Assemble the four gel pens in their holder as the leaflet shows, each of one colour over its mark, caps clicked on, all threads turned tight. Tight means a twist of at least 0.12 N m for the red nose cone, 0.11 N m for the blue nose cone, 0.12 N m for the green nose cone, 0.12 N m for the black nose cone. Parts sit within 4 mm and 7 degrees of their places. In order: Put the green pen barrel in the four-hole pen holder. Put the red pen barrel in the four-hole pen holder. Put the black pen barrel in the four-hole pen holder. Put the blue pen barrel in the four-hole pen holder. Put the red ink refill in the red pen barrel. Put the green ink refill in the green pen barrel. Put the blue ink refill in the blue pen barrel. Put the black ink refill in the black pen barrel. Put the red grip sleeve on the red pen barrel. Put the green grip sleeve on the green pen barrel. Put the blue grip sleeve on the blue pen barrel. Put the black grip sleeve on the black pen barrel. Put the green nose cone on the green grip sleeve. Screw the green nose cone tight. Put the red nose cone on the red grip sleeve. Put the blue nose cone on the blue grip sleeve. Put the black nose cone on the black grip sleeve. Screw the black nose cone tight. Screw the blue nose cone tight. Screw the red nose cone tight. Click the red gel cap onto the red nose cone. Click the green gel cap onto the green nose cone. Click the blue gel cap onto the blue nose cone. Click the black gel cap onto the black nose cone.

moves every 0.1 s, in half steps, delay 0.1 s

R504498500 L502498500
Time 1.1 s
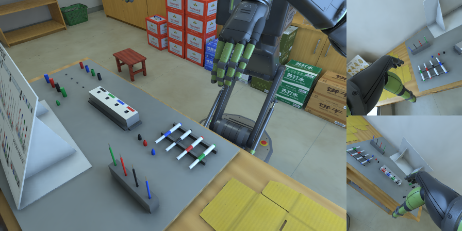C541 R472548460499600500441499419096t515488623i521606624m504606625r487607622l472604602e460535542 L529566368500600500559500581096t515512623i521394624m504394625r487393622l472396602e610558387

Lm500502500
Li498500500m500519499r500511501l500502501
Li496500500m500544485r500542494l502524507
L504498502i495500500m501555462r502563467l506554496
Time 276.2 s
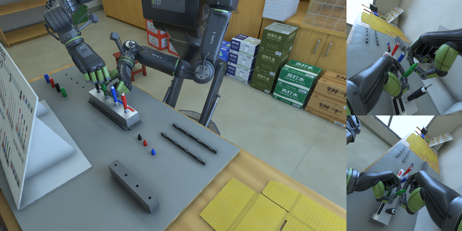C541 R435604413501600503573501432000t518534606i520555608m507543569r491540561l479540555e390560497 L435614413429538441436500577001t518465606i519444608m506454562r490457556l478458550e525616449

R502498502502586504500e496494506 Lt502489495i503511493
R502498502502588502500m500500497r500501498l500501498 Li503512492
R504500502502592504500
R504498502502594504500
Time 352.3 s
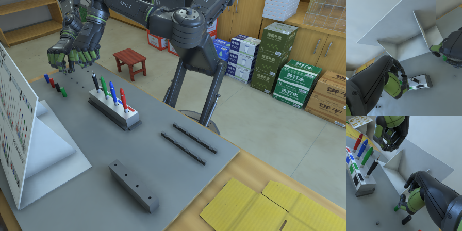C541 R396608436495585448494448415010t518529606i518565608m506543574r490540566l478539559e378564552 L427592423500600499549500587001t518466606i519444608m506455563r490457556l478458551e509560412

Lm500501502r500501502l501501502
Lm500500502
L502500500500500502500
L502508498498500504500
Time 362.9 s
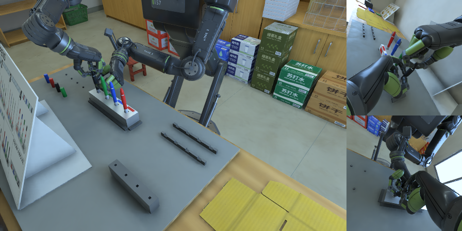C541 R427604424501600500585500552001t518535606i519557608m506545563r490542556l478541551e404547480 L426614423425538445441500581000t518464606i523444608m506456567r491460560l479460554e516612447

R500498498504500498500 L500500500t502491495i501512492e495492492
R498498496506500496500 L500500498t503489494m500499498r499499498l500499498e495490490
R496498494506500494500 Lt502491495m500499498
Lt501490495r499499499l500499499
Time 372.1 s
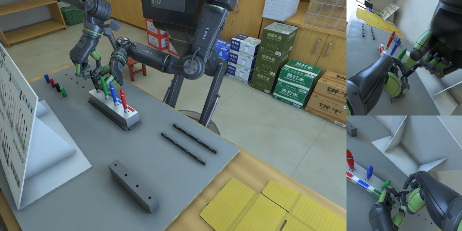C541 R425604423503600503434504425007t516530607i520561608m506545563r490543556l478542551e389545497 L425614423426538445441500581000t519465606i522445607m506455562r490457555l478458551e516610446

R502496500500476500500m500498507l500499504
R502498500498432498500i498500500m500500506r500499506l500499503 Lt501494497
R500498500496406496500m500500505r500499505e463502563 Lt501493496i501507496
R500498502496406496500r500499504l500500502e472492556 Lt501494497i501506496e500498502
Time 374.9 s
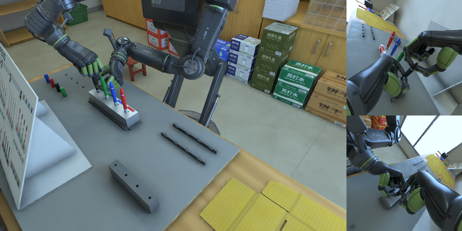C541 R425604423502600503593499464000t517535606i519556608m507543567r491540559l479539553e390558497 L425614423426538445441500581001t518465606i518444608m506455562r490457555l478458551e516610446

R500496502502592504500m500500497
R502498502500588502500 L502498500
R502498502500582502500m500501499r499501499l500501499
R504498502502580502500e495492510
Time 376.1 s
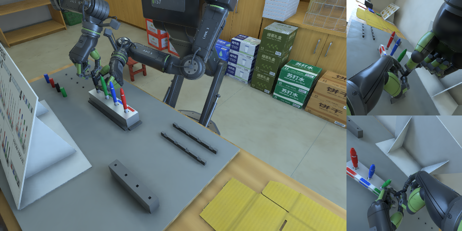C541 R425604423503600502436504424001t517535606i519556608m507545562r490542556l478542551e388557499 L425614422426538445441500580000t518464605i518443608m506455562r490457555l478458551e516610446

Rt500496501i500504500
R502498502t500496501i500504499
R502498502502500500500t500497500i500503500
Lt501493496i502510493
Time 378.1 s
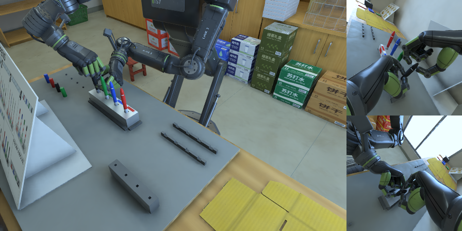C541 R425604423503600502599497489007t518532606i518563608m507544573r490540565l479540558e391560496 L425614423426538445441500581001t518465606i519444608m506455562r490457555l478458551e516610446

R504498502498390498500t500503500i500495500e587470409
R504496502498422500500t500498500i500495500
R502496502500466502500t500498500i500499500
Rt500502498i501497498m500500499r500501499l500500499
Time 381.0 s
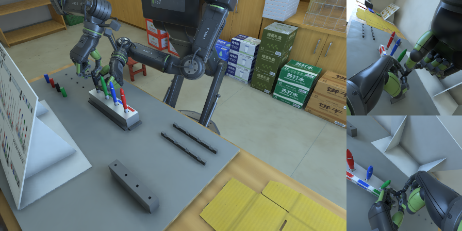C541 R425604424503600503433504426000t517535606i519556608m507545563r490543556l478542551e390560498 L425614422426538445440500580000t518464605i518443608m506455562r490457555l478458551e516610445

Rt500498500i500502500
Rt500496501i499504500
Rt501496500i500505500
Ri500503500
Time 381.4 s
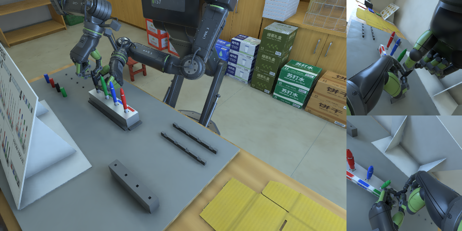C541 R425604424503600503434504425005t517532607i518559608m507545563r490543556l478542551e390560498 L425614422426538445441500581000t518465606i519444608m506455562r490457555l478458551e516610446

R502498500i499503500m500499502r500499502l500499501 Lt501492497i502510494
Rt500501500i499502500m500499506r500498504l501498503 Lt501496499i501506496
R502498500500484500500r500497505l501498506 Lt501497499
R500500500498442498500m500500506r500499506l500500504
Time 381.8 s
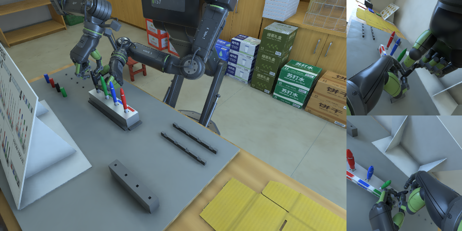C541 R425604423502600503435504425007t517531607i518562608m507544567r490541559l478540553e390560497 L425614423426538445441500581000t518465606i519444608m506455562r490457555l478458551e516610446

R500500502498408496500m499500505l500500502e463492563
R500498502496400496500r500501503l500500502
R500496500496402496500m500500502r500500502e476482544 Lt500495497i501507496
R502496498496408496500 Lt501493497i502508495
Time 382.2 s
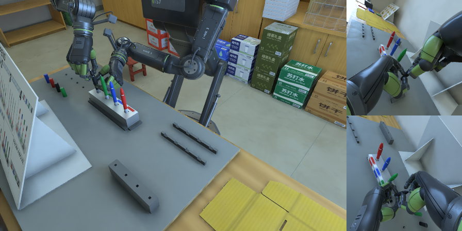C541 R425604423502600504492504400007t517531607i518563608m506544572r490541564l478540557e384559508 L425614423426538445441500580001t518465606i519444608m506455562r490457555l478458551e516610446

R502496498494414496500m500500501 Lt501492496i502509494
R504498498496414496500t500500499l501499501 Lt501490495i502511493
R504498498496412496500 Lt500493497i501508495
R506496498496410494500 Lt500496498i500505496
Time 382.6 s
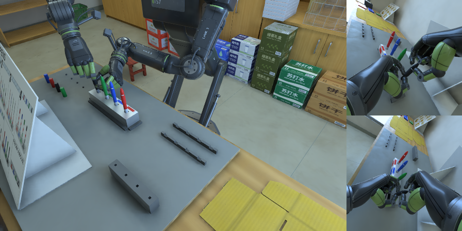C541 R425604423501600503554502416007t517531606i518563608m506544573r490540565l479539559e383558511 L425614423426538445441500581000t519465606i521445608m506455562r490457555l478458551e516610446

R504496500496404496500 Lt500495498i499506496
R506498500496396496500t500501500 Lt501493497i501508495
R506498500496390496500e555492412 Lt501496498i501506497
R506498502496388498500t500504500i501495499m500500501r500500501l500500501
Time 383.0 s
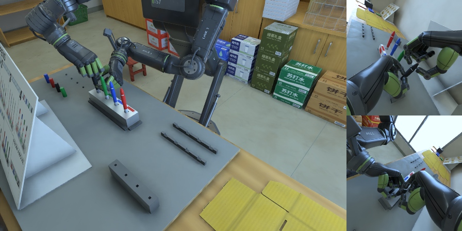C541 R425604423503600503593499463007t517531606i518563608m506544573r490540565l479539559e389562500 L425614423426538445441500580001t518465606i519444608m506455562r490457555l478458551e516610446

R504496502496390498500t500504500e576468406
R504498504498394498500t500504500i501495500 Li500505497
R504496502498430500500t500498500i500495500
R504498502500472502500t500498499i500499499
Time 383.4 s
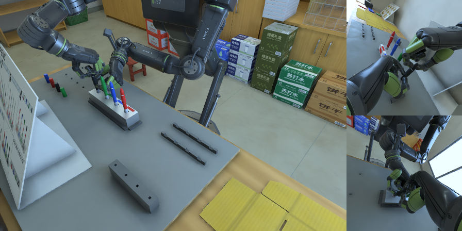C541 R426604423505600503588495547001t517534607i519558608m506543574r490540566l479539560e403557481 L425614423426538445441500580001t518465606i519444608m506455562r490457555l478458551e516610446

R498498504t501503498i501497498m500500498r500500498l500500498
R498498504502504502500i501497497m500500497r500500497l501500497
R500498502502536502500t500503499i500498499m500500497r500500497
R500498500502572504500t500503499i500496499m500500497r500500497l501501497
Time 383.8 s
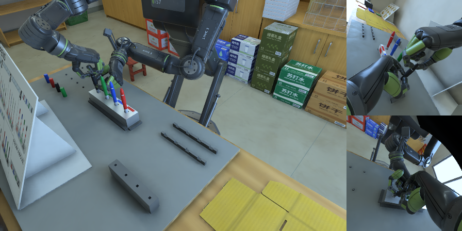C541 R426604423504600503587495549001t518535606i519557607m506544572r490540564l479539557e407556479 L425614423426538445441500580001t518466606i519444608m506455562r490457555l478458551e516610446

R498498502502592504500t500504499m500500497r500500497e428514573
R498498502504596504500t501504498i501495498m500500497r500500497l500500498
R500498502504598502500t501505498i501495497m500500497r500500497l500500498 Lt500495498i501506497
R502500502502598502500t502506497i501494496m500500497l500500498 Li501505497
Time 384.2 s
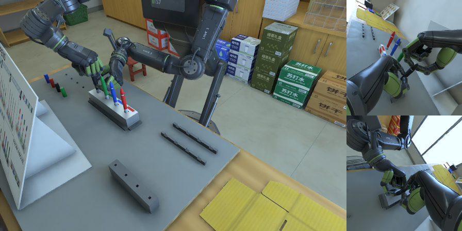C541 R425604423502600503599499485000t517535606i519556608m506544568r490540560l479540555e394559492 L425614423426538445441500580001t518465606i519444608m506455562r490457555l478458551e516610446

R502500502502598504500t502507497i501493496m500500497r500501497l500501498e454490577
R500498502502598504500t502508496m500500497l500501498
R500498502502592502500m500501498
R502500502500586502500t502509496i502491496m500501498r500501499l500501499
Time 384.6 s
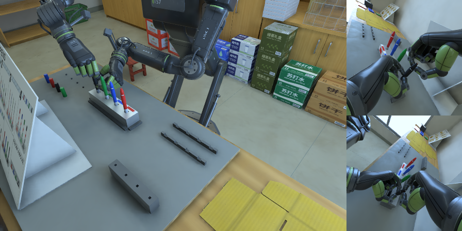C541 R424604423502600504565502424000t517535606i519556607m506544564r490541557l479541552e384557507 L425614423426538445441500581001t518465606i519444608m506455562r490457555l478458551e516610446

R506500502502586504500e495514518
R504500502502588504500e506534498 Lt501495498i501507496
R504500500502594504500i501491495r499501499 Lt501493497i502509495
R502500500504596504500 Lt501492496i502510494
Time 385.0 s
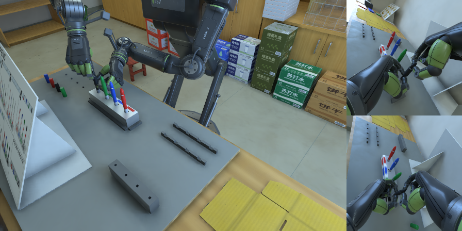C541 R424604423502600503506503400000t517535606i520556608m506545563r490542557l478541551e382558511 L425614423426538445441500580001t518465605i518443608m506455562r490457555l478458551e516610446

R504500502504596504500 Lt501491495i502511493
R504500502504596504500e535500435 Lt501490495i502513492
R504500502502576504500t501505498i500496498
R504500500502538504500t500499500i501500500
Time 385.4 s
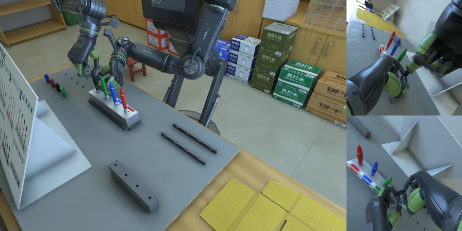C541 R424604423503600503441504419000t516535606i519556608m506545563r490542556l478542551e387559502 L425614422426538445441500580000t518464605i520443608m506455562r490457555l478458551e516610446

Rt500497500i500502500
Rt501495501i500504500
Rt501496501i500504500
Rt501498500i500504500m500500501r500500501
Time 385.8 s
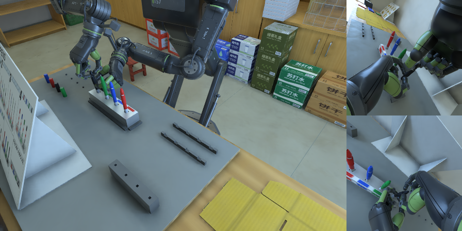C541 R425604423503600503434504425006t516531606i519559608m506545563r490542556l478542551e389560498 L425614423425538445441500581000t519465606i523445608m506455562r490457555l478458551e516610446

Rt500501500i499503500m500499505r500498503l500499504 Lt501489494
Rt501501500m500500506r500498506l500499503
R502498502500476500500m500500506r500499504l501498506e489490515
R502498500498434498500m500500506l501499504
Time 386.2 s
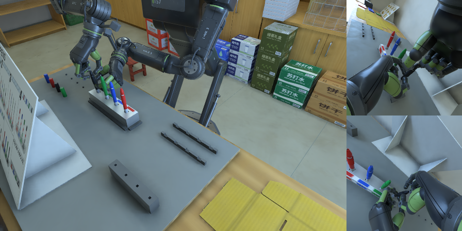C541 R425604423503600503435504424007t517531607i518562608m506544568r490540561l478540554e390560498 L425614423426538445441500581000t519465606i523445608m506455562r490457555l478458551e516610446

R502498500498406496500m500499505r500500502l500500503
R502498500496400496500l500500502e469490558
R502498500496404496500m500500502r500500502
R502496498496408496500r500500502e488490525
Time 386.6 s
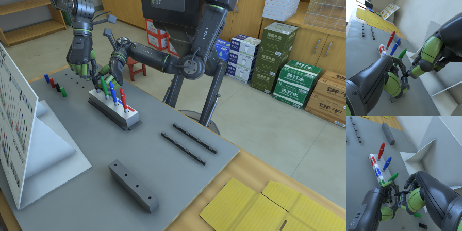C541 R425604423502600504495504400007t517531607i518562608m506543573r490540563l478539559e384557508 L425614423426538445441500580000t519465606i523445608m506455562r490457555l478458551e516610446

R502494496496412496500r500500502
R504496498496414496500r500500502 Lt502488493
R506498498496416494500t500501500
R504498498496414494500e519512463
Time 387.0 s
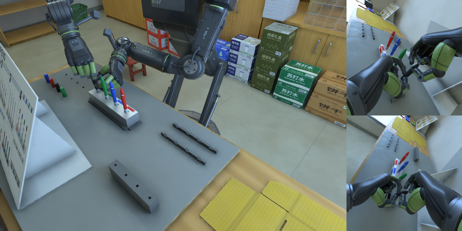C541 R425604423501600504556502417007t518531607i518562608m506544574r490540566l478539559e383557510 L425614423426538445441500580000t519465606i523445608m506455562r490457555l478458551e516610446

R504498500496404496500t500501499
R506496500496394498500
R508498501496390496500e557500412
R506498500496390496500i500495500e570490403
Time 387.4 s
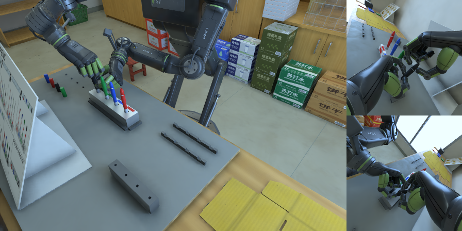C541 R425604423502600503597498475007t518531606i518562608m506544574r490540566l478539559e389560499 L425614423426538445441500580000t519465606i523445608m506455562r490457555l478458551e516610446

R504496502496390498500
R506496504498396498500i501495500
R504498504500434500500i501495500
R502498504502476502500i501495500
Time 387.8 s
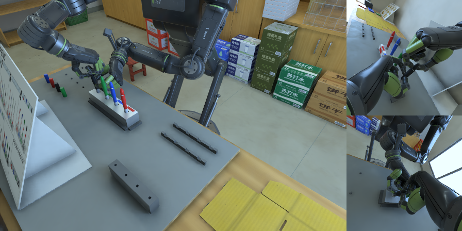C541 R426604423505600502588495548004t518531606i519557608m506544574r490540566l478539559e404557481 L425614423426538445441500580000t519465606i523445608m506455562r490457555l478458551e516610446

hold
R500498504500506502500t500503499i500498498
R500500500502538502500t500506498i501495496m500500497r500500497l501500498e470500528 Lt502491495i498507495
R500500500504574504500t501509496i502492494 Lt501495497i497504497
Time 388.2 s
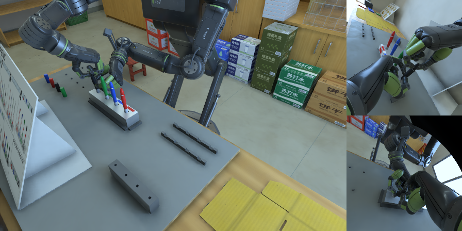C541 R426604423503600503588496548002t518533606i519555608m506544574r490540566l478539559e406556479 L425614423426538445441500580000t519465606i523445607m506455562r490457555l478458551e516610446

R498498502504594504500m500500497r500500497l501501497
R498496502502598504500t502508496i501490494m500500497r500500497 Lt501494497i499505498
R500496502502598502500m500500497l501500498 Lt501493497i500506497
R502496502502598502500m500500497r500500497l500500498e448498578 Lt501492496i501507496
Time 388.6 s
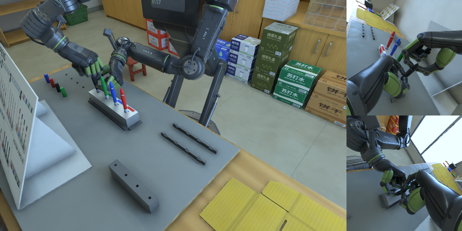C541 R425605423502600503599499483000t517535606i520555608m506544570r490540562l479540556e393559492 L425614423426538445441500580001t519465606i518444608m506455562r490457555l478458551e516610446

R502498502502596502500 Lt502491496i502509495
R502496502502594504500t501508496i501490495m500500497r500501497l500500498 Lt502489495i502511494
R502498502502588502500 Lt502488494i503511493
R502498500500584502500m500500497r500501498l500501498
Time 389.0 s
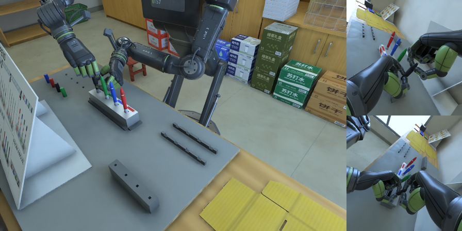C541 R425604423502600504565502424000t517535606i519555608m507544566r490541559l479540553e384557507 L425614423426538445441500580000t519465605i519444608m506455562r490457555l478458551e516610446

R504498502502582504500e495504514 Lt501491496
R506498502502584504500e504528500 Lt501489495i495511493
R506498500502590504500m500501498r500501499l500501499 Lt501488494i495511492
R504498500502594504500
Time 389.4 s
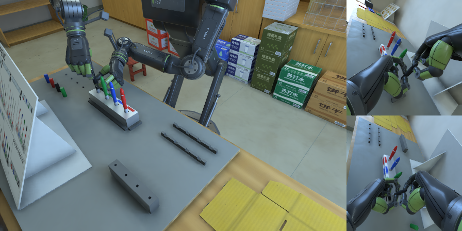C541 R424604423502600504517504402000t517535606i519555608m507544564r490541557l478541552e382557511 L425614423426538445441500580000t520465605i524445608m506455562r490457555l478458551e516610446

R504496500502596506500 Li502511493
R504496500502598506500r499501499
R504496500502584506500e533496440
R504496500500546504500
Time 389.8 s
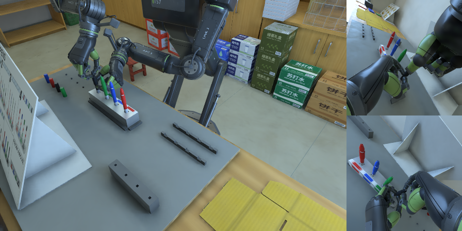C541 R425604423503600504444505418000t517535606i519555608m507545562r490543556l478542551e387559502 L425614422426538445440500580000t518465605i518444608m506455562r490457555l478458551e516610445

hold
R502496502
hold
Rt502505497i501494497
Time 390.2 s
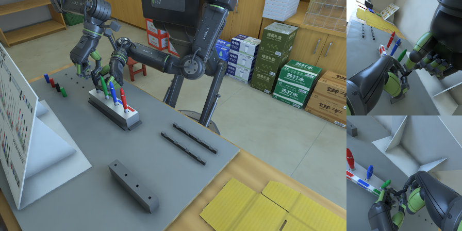C541 R425604424503600503434504425000t517535606i519555609m507545562r489543556l478542551e389558498 L425614422426538445441500580000t519464605i519444608m506455562r490457555l478458551e516610446

Rt500501500i500499500
Rt500498500i500502500
Rt500496501i500504500
Rt500494501i499508499m500500502r500499501l500499501
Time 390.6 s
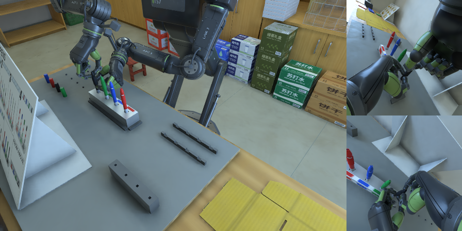C541 R425604424503600503434504425002t517533607i519557609m507545562r489543556l478542551e389558498 L425614422426538445441500580000t519464605i519444608m506455562r490457555l478458551e516610446

Rt501494501i499507499m500499506r501497503l500500503
R502498500502502500500t501499499i499504499m500498507r500498506l500499504
Rt501503499m500499507r500499505l501498506
R502498500500484500500i500499500m500500506
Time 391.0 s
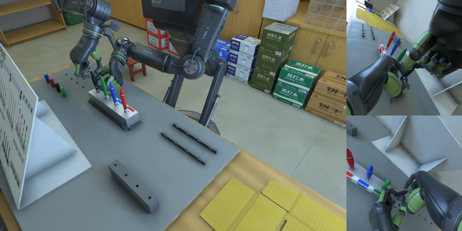C541 R425604423503600504433505426010t517528607i518564608m507543569r490540560l478541555e389558498 L425614423426538445441500581000t519464605i519444608m506455562r490457555l478458551e516610446

R502498500498442498500r500500502l500500502e473490542
R502500500496408496500r500500502l500500502
R500498502496398496500r500500502
R500498500496402496500r500500502e476486546
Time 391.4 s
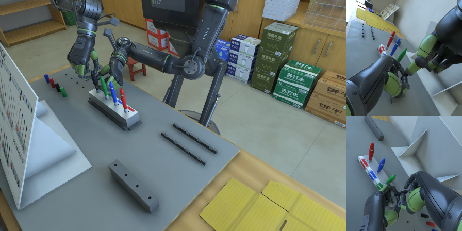C541 R425604423502600504465505406007t518531607i518563608m507543574r490540563l478540558e385557505 L425614423426538445441500581000t519464605i519444608m506455562r490457555l478458551e516610446

R502496498494408496500r500500502l501499501
R502494498494414496500
R504496498496416496500
R504498500498416496500
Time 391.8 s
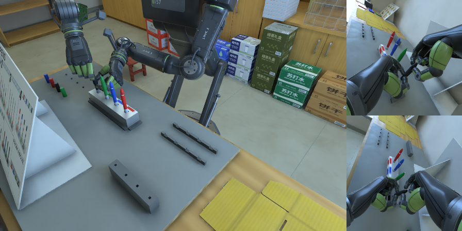C541 R424604423502600503540502408007t518531606i518563608m507543574r490540566l479539560e382556511 L425614423426538445441500581000t519465606i519444608m506455562r490457555l478458551e516610446

R506498500496414496500
R504498500496406496500
R506498500496396496500 Lt501489495
R506496500496390496500
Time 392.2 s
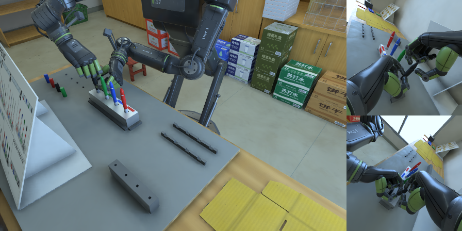C541 R425604423502600503588499452007t518531606i518563608m507543574r490540566l479539560e386560504 L425614423426538445441500580000t519465606i519444608m506455562r490457555l478458551e516610446

R506498500496390496500t500503500i501496500
R506498502496390498500t500505500i501495500 Lt501492496i502509494
R506498504496392498500i501495500e583472410 Lt501496498i501506496
R504496504498424500500t499500500i500495500
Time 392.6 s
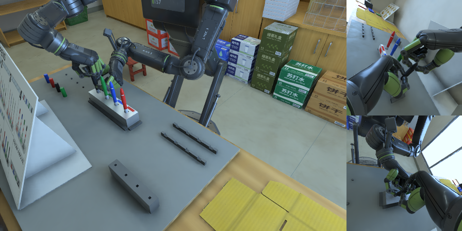C541 R426605423504600502595495531002t518534607i519559608m507543574r490540566l479539560e399560486 L425614423426538445441500580000t519465606i519444608m506455562r490457555l478458551e516610446

R502496502500468502500t500498499i500499499
Rt500502497i500496497m500500499r500500499l500501498 Li501505497
R498498502502502502500t501507496i501493496m500500497r500500497l501500497
R500498502502532504500t501509496i502492496l501500497 Lt500495498i501506497
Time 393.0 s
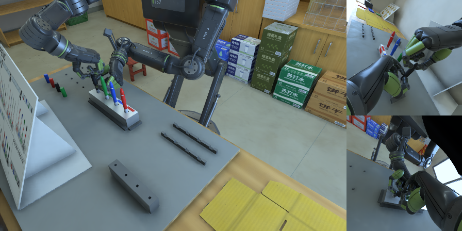C541 R426605423504600503585495552001t518534606i518557607m507543573r490540565l479539559e407557478 L425614423426538445441500580001t519465606i519444608m506455562r490457555l478458551e516610446

R500498500502570504500m500500497r500500497l501500497 Lt500494497i501507496
R498498502502592504500t501508497m500500497r500500497 Lt500496498i501505497
R498498502502598504500t501509496i501491495m500500497l500500498e432516579
R500498502502598502500m500500497r500500497l500500498
